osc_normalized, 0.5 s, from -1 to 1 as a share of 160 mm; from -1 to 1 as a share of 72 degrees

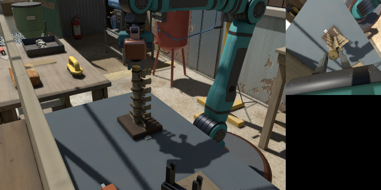R 477 46 262, 0 0 -100, -92 40 0, 36. Camera 794 828 579, -36 -81 -46, -91 40 0

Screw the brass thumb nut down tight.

[0.002, -0.002, 0.000, 0.001, -0.002, 0.832, 0.35]
